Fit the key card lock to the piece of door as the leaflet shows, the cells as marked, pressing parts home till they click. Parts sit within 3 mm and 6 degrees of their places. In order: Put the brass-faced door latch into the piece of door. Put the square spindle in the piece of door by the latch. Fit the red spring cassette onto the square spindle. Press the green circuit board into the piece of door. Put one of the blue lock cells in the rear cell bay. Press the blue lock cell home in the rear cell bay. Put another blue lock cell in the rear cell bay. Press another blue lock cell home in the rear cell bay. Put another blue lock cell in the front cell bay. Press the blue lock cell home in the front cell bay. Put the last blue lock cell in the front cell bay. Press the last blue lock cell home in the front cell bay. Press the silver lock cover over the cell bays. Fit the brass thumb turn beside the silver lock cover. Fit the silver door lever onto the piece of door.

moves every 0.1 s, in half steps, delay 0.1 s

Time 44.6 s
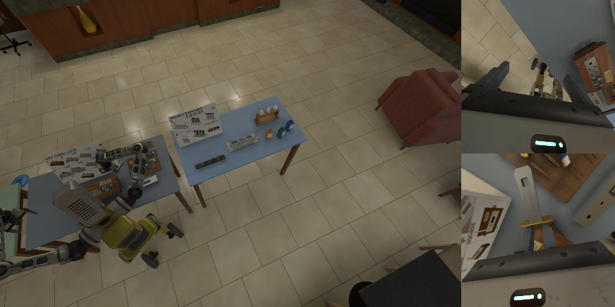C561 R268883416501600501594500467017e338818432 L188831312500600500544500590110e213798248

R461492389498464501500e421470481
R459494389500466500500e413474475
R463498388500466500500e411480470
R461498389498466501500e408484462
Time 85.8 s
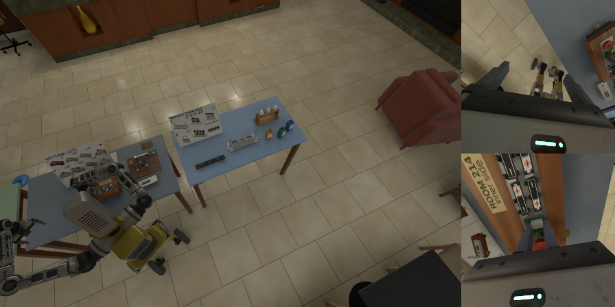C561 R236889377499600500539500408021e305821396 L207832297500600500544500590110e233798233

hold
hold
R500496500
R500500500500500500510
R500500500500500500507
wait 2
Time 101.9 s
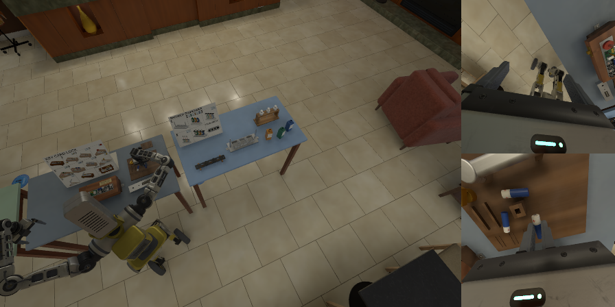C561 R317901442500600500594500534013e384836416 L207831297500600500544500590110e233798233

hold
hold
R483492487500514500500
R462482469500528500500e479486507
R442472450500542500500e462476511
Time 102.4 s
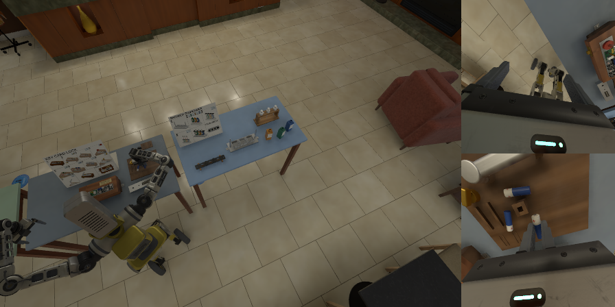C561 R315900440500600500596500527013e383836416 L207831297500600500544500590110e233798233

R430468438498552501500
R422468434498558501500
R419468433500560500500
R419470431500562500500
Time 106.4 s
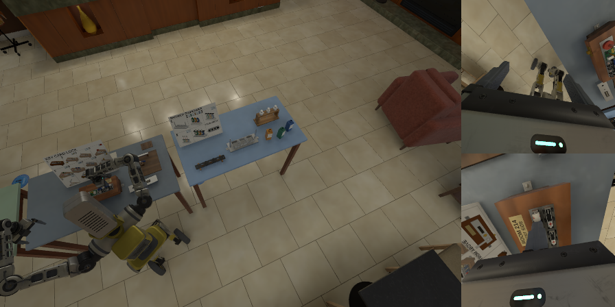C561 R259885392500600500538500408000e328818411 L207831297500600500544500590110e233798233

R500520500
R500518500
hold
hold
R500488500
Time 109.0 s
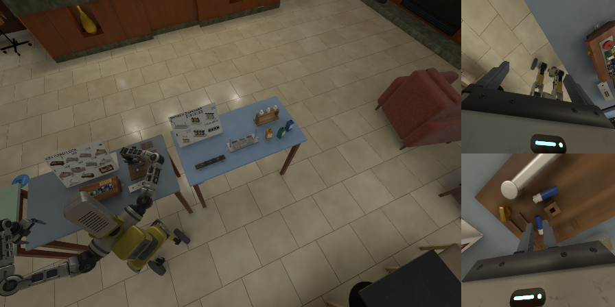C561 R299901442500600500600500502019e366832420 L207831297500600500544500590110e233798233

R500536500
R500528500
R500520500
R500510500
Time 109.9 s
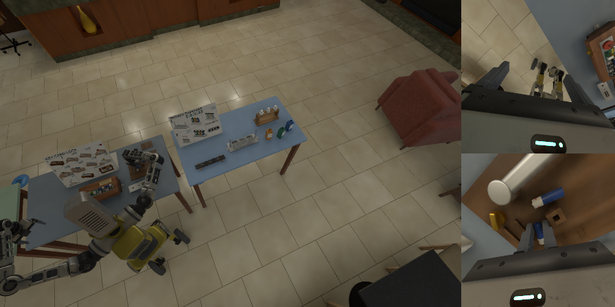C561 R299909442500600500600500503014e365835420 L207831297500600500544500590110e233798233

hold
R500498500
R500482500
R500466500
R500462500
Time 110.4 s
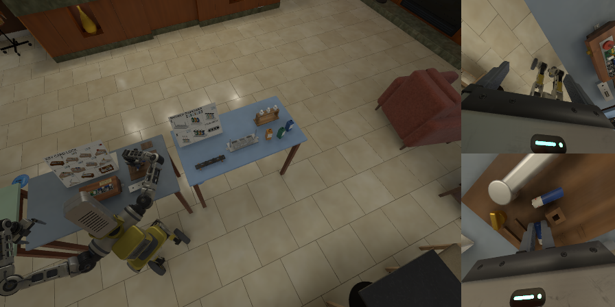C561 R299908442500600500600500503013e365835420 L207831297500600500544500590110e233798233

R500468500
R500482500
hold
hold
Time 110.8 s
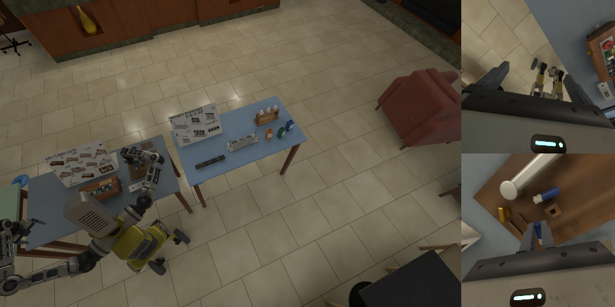C561 R299901442500600500600500503013e366833420 L207831297500600500544500590110e233798233

R486488484500510500500
R470476464500520500500
R455462444502532499500e470472500
R446454430500540500500
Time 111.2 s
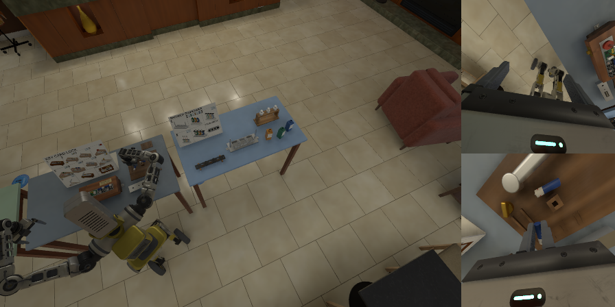C561 R296898439500600500600500495013e364832420 L207831297500600500544500590110e233798233

R441450423500544500500
R441454421497546499500
R438458420498546501500
R435462417500548500500
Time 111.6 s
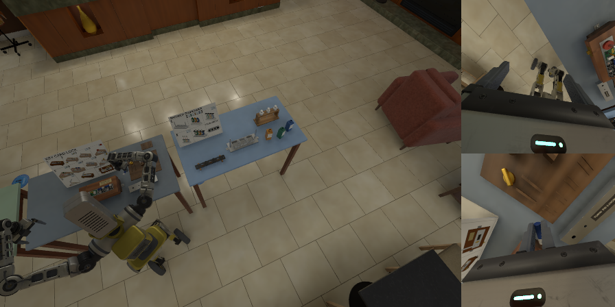C561 R284888423501600500593500464013e355825419 L207831297500600500544500590110e233798233

R434470415500550500500e431468484
R434476413500550500500e427470479
R434486413500550500500e423476474
R432490414499550503500e424480469
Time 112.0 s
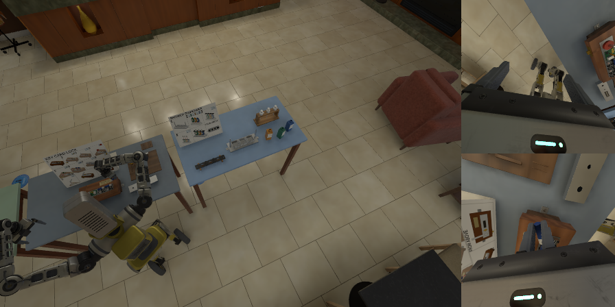C561 R270882404501600500574500433013e340819416 L207831297500600500544500590110e233798233

R435494417499550503500e424482465
R441500423500546500500
R461516448500530500500
R481528475500514500500
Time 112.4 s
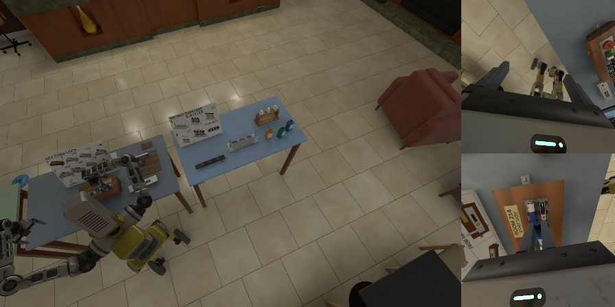C561 R255881384501600500543500410013e321816407 L207831297500600500544500590110e233798233

R494520494499506503500
R497508499
R500500500500500500500
hold
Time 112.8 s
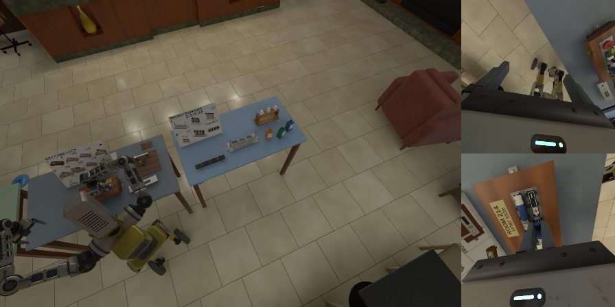C561 R253884382500600500539500408013e320817407 L207831297500600500544500590110e233798233

R500500500
R500508500
R499518498
R499522498
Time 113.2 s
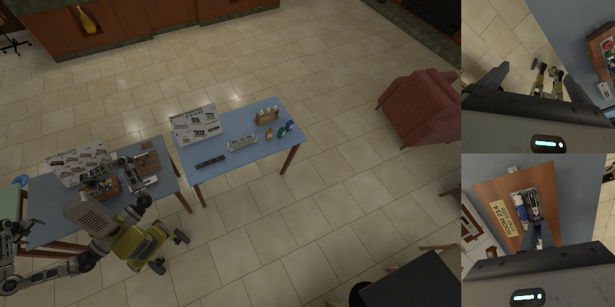C561 R253885382500600500539500408013e320817407 L207831297500600500544500590110e233798233

R500518500
R500510500
hold
hold
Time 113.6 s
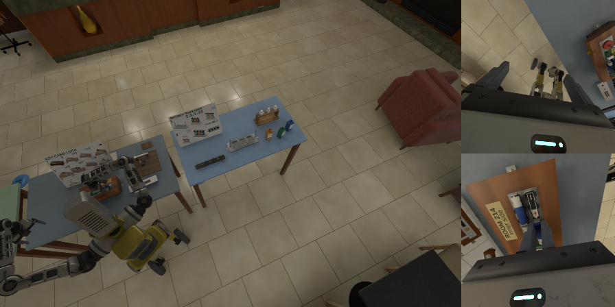C561 R253888382500600500539500408013e319818407 L207831297500600500544500590110e233798233

R500502500
R500500500501500497510
R500500500501500497504
R497498503
R496486499
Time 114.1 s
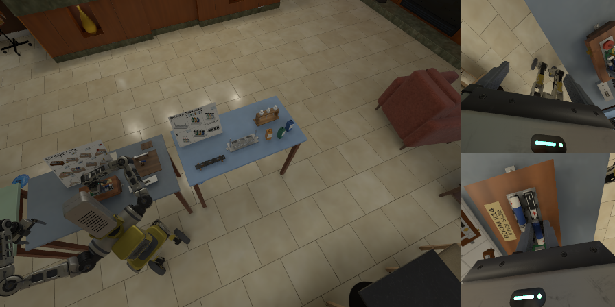C561 R253888382501600500539500408017e319818407 L207831296500600500544500590110e233798232

R490474497
R483480493
R478492491
R485498493
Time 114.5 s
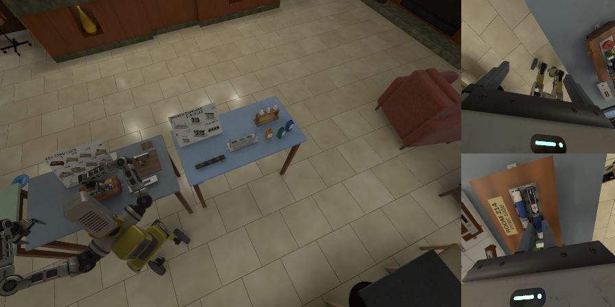C561 R250884381501600500539500408017e316817405 L207831297500600500544500590110e233798233

hold
hold
R500500500501500502483
hold
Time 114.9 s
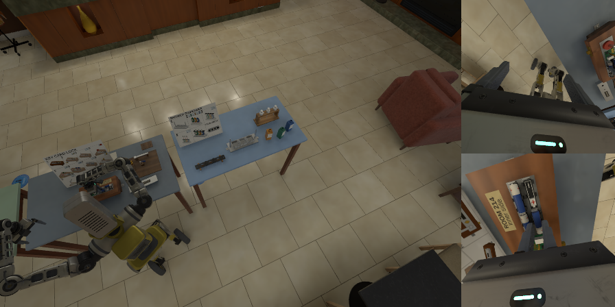C561 R249884381501600500539500408017e316817404 L207831297500600500544500590110e233798233

hold
hold
R500502500
R500510500
R500518500
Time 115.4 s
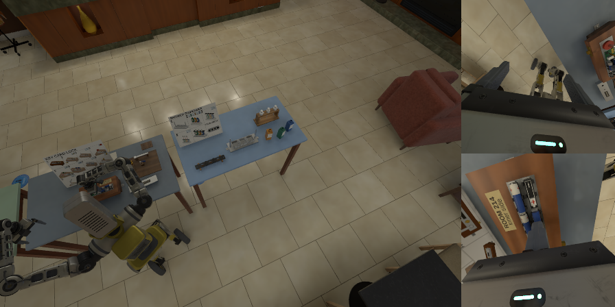C561 R249884381500600501539500408000e316817404 L207831297500600500544500590110e233798233

R500520500
R500522500
hold
hold
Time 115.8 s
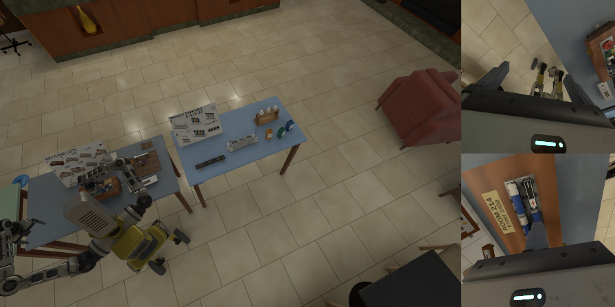C561 R249886381499600501539501408000e316819405 L208831297500600500544500590110e233798233

hold
R500488500
R506466504499500498510
R526462531500502500506
R551478561500502500497e561484530
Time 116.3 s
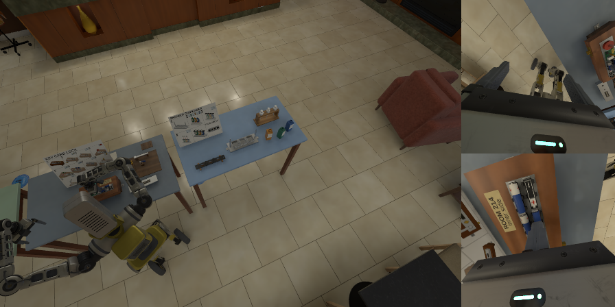C561 R250882382500600501539500408010e319816406 L207832297500600500544500590110e233798233

R566498581500504500500
R572510585499504498504
R573516587499504498500
R573516589500504500503
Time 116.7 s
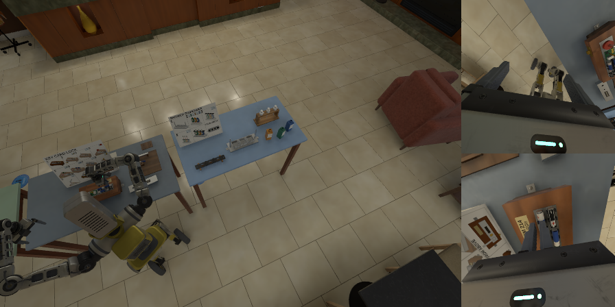C561 R262882397500600500537500407008e332816412 L207831297500600500544500590110e233798233

R575516588500504500500
R575514588
R573514587499504498500e574516510
R573516587500504500505e570514505
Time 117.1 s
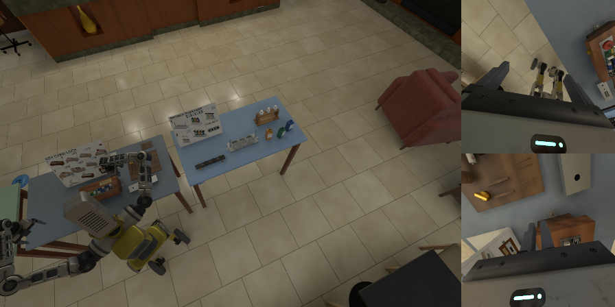C561 R280885418500600500534500406011e354822418 L207831297500600500544500590110e233798233

R573516587500504500500
R573514589500504500503
R573514587499504498500
R572516585501504497500
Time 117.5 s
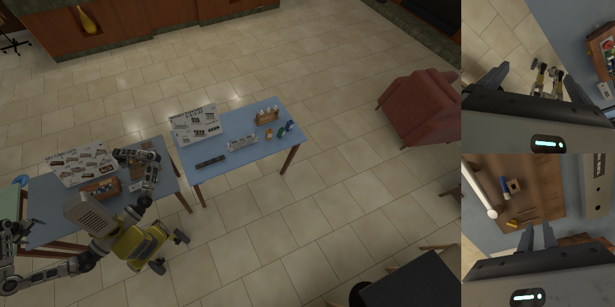C561 R294888435500600499531499405019e364825419 L207831297500600500544500590110e233798233

R569522582502504499500
R562530574
R540536548500502500500
R518538521500502500503
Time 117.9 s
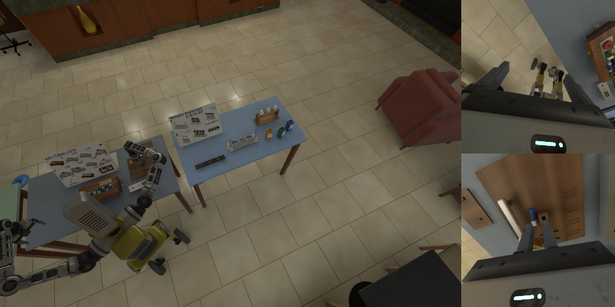C561 R309893453500600499529499404019e372830419 L207831297500600500544500590110e233798233

R504526505
R500508500502500499500
R500500500
hold
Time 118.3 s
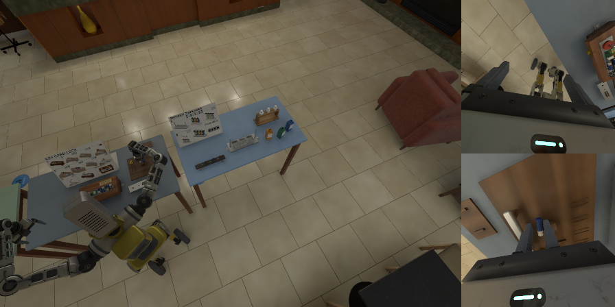C561 R311898456500600500528499404022e372832419 L207831297500600500544500590110e233798233

hold
hold
R497518499e496496499
R497536499500502500500
R500538500
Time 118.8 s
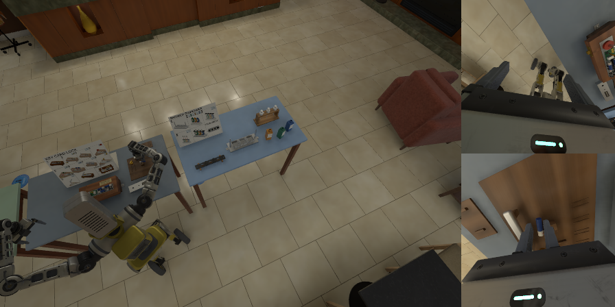C561 R311901456500600500528500404022e371832419 L207832297500600500544500590110e233798233

R500536500
R500528500501500502500
R500520500
R500512500
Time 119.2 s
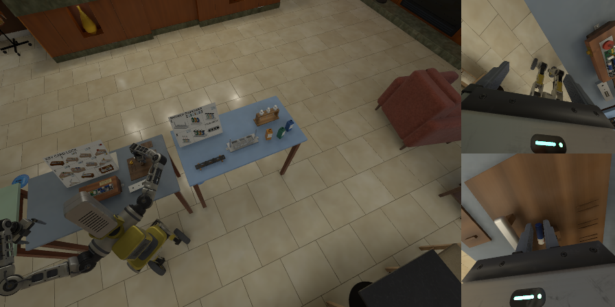C561 R311908456500600500527500404022e370834419 L207831297500600500544500590110e233798233

R500504500
hold
R500498500500500500478
hold
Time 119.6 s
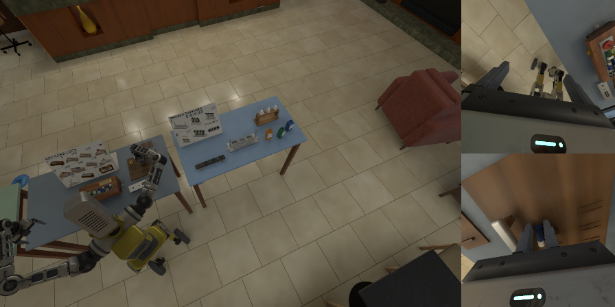C561 R311909456500600500527500404022e370834419 L207831297500600500544500590110e233798233

R500500500
hold
R500498500
R500482500
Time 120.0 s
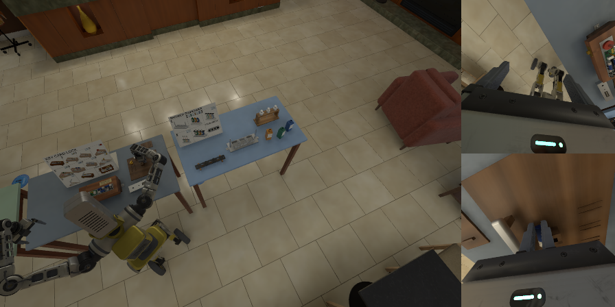C561 R311909456500600500527500404013e370834419 L207831297500600500544500590110e233798233

R500466500
R500462500
R500468500
R500482500
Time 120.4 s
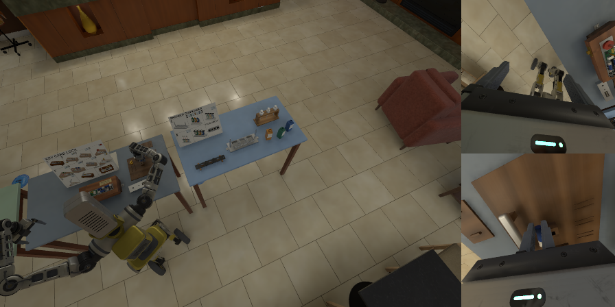C561 R311902456500600500527500404013e371832419 L207831297500600500544500590110e233798233

hold
hold
R486492479
R470484455500498500500
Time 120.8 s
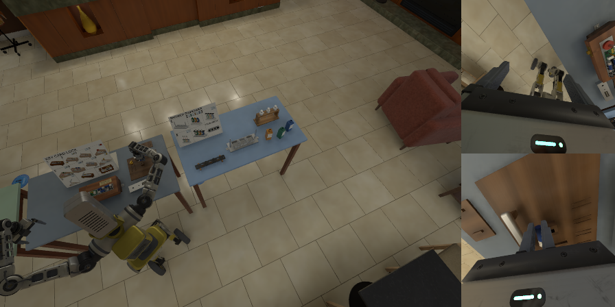C561 R310901454500600500527500404013e372832419 L207831297500600500544500590110e233798233

R455474433500496500500
R446470417500494500500e479476501
R441468410500494500500
R439468409500494500500
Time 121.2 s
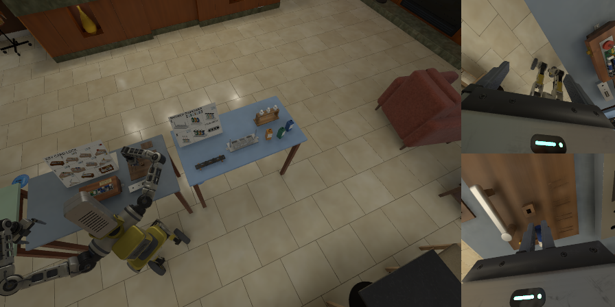C561 R301895440500600500531501405013e370829419 L207831297500600500544500590110e233798233

R439468409497494499500
R441468408497494499500
R440468407500494500500
R438468407e440468493
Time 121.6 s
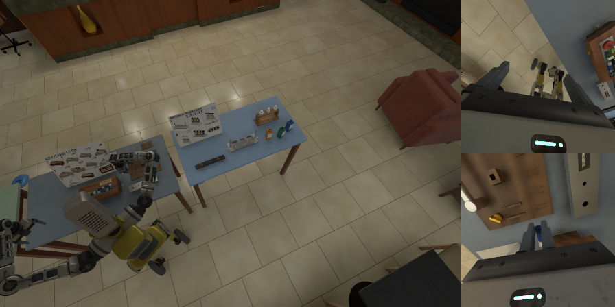C561 R288888420501600500535500406013e360824419 L207832297500600500544500590110e233798233

R438470407498496501500e435466489
R441474408498494501500
R441478408500494500500
R445486415500494500500
